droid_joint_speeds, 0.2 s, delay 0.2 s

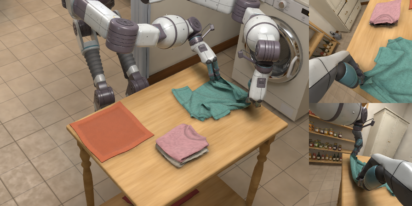R joints 133 0 -107 114 -143 99 -39, 637 260 838, 39 23 -89, 90 -30 31, 0, tips 20 52 153, 30 63 155, 4 59 153. L joints 117 42 -72 75 80 -90 3, 859 290 860, -41 20 -89, -79 42 45, 0, tips 21 -50 153, 30 -61 154, 4 -58 153. Torso joints 282. Base. Camera 1913 -742 2073, -66 36 -66, 45 89 3

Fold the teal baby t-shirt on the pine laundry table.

[0.00, 0.00, 0.00, 0.00, 0.00, 0.00, 0.00, 1.00, 0.000, 0.000, 0.000, 0.000, 0.000, 0.000, 0.000, 0.000, 0.000, 0.00, -0.04, 0.01, -0.04, 0.09, -0.03, -0.59, 1.00, 0.000, 0.000, 0.000, 0.000, 0.000, 0.000, 0.000, 0.000, 0.000, 0.000, 0.000, 0.000, 0.00]
